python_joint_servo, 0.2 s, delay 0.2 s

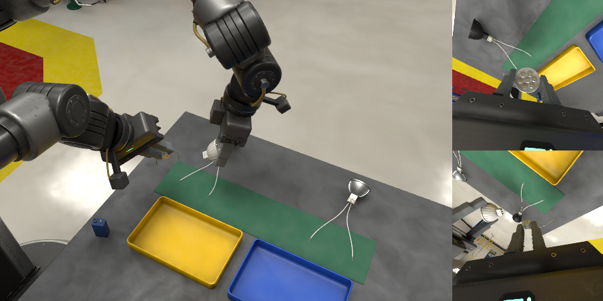R joints 98 -11 -99 92 -45 -14 -121, 462 244 139, 23 61 -76, -67 -47 -57, 16. L joints 113 27 -130 76 -71 42 -19, 566 302 137, -24 -14 -96, 46 -89 2, 49. Torso joints 719. Camera 837 -205 751, -31 61 -73, 89 46 1
right.servo_j([1.716, -0.196, -1.733, 1.601, -0.785, -0.252, -2.110])
right.gripper.move(0.016)
left.servo_j([1.976, 0.474, -2.264, 1.321, -1.248, 0.739, -0.327])
left.gripper.move(0.049)
torso.move(0.719)

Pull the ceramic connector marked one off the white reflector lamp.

right.servo_j([1.648, -0.237, -1.662, 1.499, -0.845, -0.326, -1.782])
right.gripper.move(0.000)
left.servo_j([1.938, 0.576, -2.233, 1.208, -1.220, 0.666, -0.169])
left.gripper.move(0.042)
